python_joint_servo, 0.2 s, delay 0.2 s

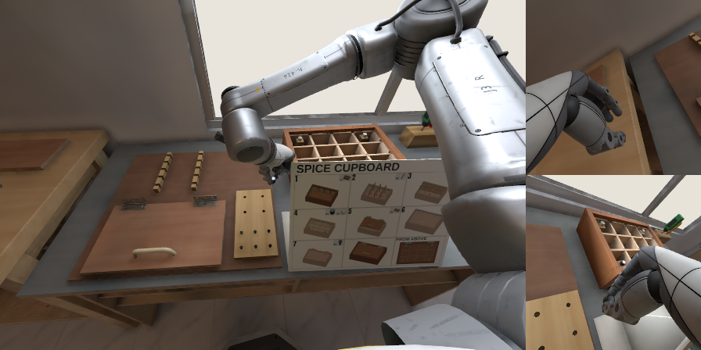R joints 102 45 -97 114 -103 96 -36, 518 -136 155, 1 0 -100, 56 -83 0, 2, tips 16 37 134, 17 64 135, 7 47 72, -11 44 63. L joints 11 79 3 117 65 -77 34, 566 532 222, 0 0 -100, -100 -8 0, 24, tips 15 -30 134, 26 -70 135, 6 -70 136, -11 -44 71. Torso joints 685. Base. Head -13 46. Camera 133 -15 585, 67 -16 -72, -23 -97 0
right.servo_j([1.775, 0.785, -1.700, 1.982, -1.796, 1.684, -0.633])
right.gripper.move(0.002)
right.move_thumb(0.016, 0.037, 0.134)
right.move_index(0.017, 0.064, 0.135)
right.move_middle(0.007, 0.047, 0.072)
right.move_ring(-0.011, 0.044, 0.063)
left.servo_j([0.197, 1.376, 0.054, 2.038, 1.143, -1.337, 0.600])
left.gripper.move(0.024)
left.move_thumb(0.015, -0.030, 0.134)
left.move_index(0.026, -0.070, 0.135)
left.move_middle(0.006, -0.070, 0.136)
left.move_ring(-0.011, -0.044, 0.071)
torso.move(0.685)
base.move(0.000, 0.000, 0.000)
head.move(-0.228, 0.802)

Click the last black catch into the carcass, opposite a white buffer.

right.servo_j([1.758, 0.968, -1.727, 1.854, -1.801, 1.656, -0.800])
right.gripper.move(0.000)
right.move_thumb(0.017, 0.047, 0.132)
right.move_index(0.019, 0.055, 0.132)
right.move_middle(0.007, 0.047, 0.069)
right.move_ring(-0.011, 0.045, 0.061)
left.servo_j([0.197, 1.375, 0.054, 2.037, 1.143, -1.336, 0.599])
